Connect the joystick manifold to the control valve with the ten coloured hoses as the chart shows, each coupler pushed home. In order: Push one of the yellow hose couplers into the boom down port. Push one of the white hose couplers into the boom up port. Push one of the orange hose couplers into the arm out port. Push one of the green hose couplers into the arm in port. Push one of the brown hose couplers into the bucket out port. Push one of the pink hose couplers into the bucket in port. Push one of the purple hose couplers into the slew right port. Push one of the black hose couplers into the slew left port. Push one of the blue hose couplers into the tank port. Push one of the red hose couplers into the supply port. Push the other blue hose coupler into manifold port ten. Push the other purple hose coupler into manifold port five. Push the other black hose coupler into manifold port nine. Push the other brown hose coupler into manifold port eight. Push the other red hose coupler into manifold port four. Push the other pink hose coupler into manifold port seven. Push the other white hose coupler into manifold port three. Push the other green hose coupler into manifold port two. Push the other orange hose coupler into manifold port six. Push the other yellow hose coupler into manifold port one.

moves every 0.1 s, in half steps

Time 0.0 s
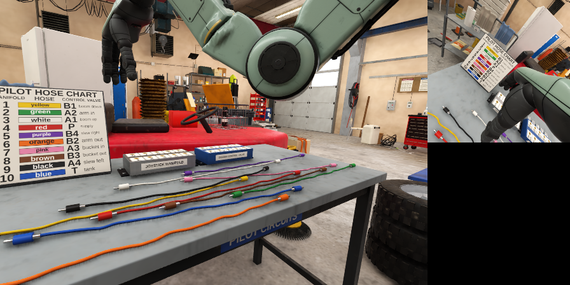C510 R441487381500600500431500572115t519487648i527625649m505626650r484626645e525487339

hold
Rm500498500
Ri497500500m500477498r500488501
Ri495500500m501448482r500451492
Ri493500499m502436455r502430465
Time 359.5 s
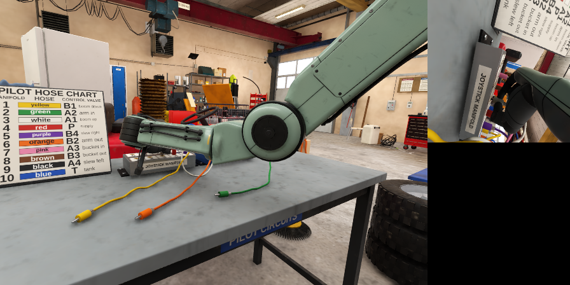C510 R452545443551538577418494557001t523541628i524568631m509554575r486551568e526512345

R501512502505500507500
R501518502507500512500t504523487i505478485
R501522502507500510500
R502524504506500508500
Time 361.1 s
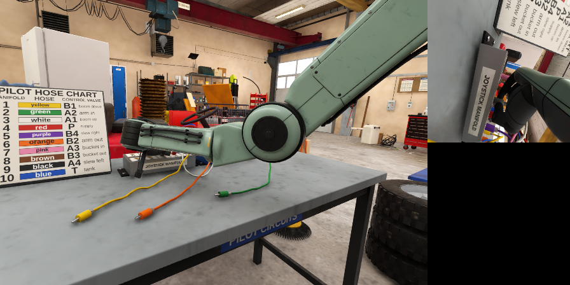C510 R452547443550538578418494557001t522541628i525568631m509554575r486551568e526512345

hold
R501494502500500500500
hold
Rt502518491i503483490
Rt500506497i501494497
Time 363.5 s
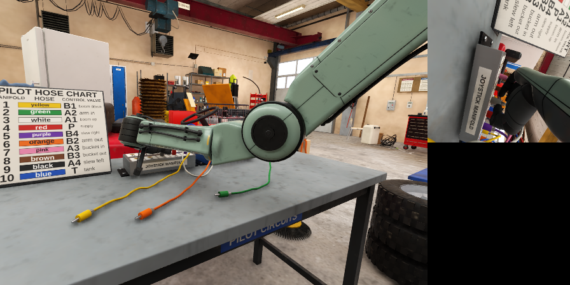C510 R451544442550538578418494556011t522535628i523578630m508552589r487548580e526512344

R493468464494504507500
R511470459488506514500
R531480454483508520500
R547488456477510527500
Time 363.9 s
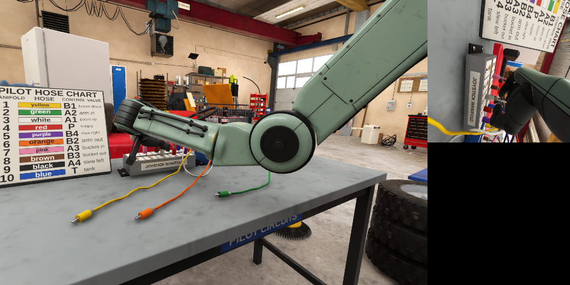C510 R454539432549550572421491560011t522535628i523578630m508552589r487548580e530517340

R559496460474512531500
R569504462472512531500
R573510463471514534500
R581510461468516537500
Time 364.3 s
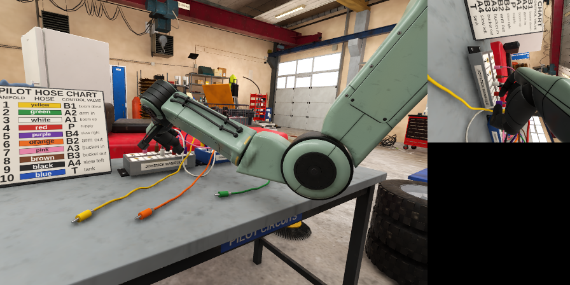C510 R467541422538574555429485569011t522535628i523578630m508552589r487548580e544526336

R587512459464516539500
R594514456461516542500
R601516451458518546500
R605518449457518548500
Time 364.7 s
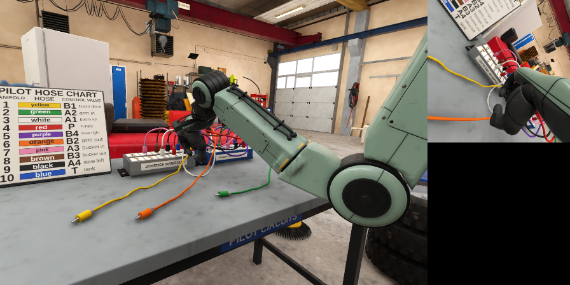C510 R487544411513595527443485580011t522535628i523578630m508552589r487548580e563534331

R606520449457518548500
R603520450458518546500
R592518455462516540500
R579518460465514536500
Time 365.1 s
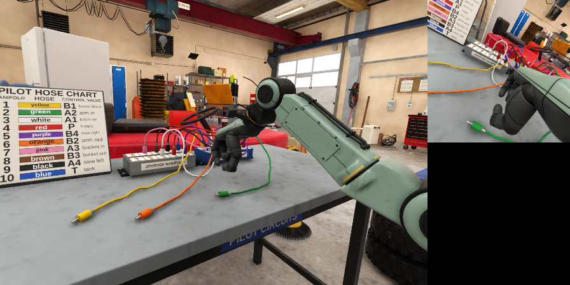C510 R507548398480598498457493590011t522535628i523578630m508552589r487548580e585537317

R563516469473512529500
R545510479483508520500
R521506489491504510500
R506504498496502502500
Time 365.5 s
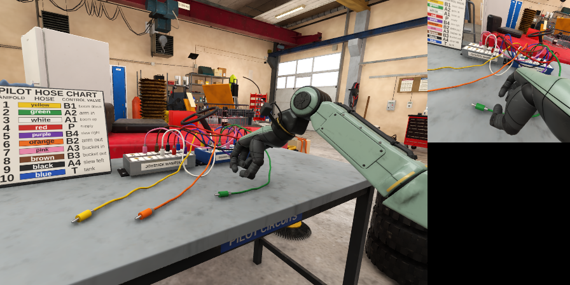C510 R517550393463592486463499593011t522535628i523578630m508552589r487548580e591537307

hold
hold
R491506495500498500500
R483514490500496500500
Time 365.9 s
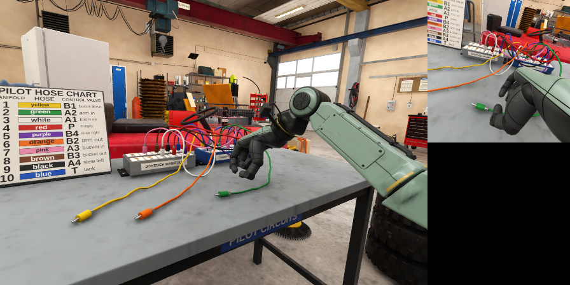C510 R516551392463592486463500593011t522535628i523578630m508552589r487548580e591537307

R470528485500496500500
R462536481500494500500
R464538482500494500500
R475536487500494500500
